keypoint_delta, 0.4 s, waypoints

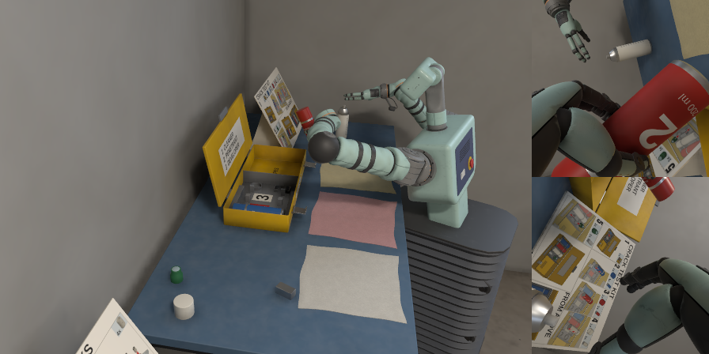R 397 731 2022, -64 37 68, -76 -19 -62, 81, tips 13 -10 103, 18 89 104, 3 90 106. L 187 754 1726, -59 57 57, -63 10 -77, 45, tips 13 -12 104, 17 -70 108, 3 -69 105. Base. Camera 946, 1 49 87, 100 -2 0

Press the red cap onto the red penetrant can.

R537545523442416498477451460t500501500i500500500m500499500 L386480410564570431524576422t499470492i500509499m500520494 B500500500
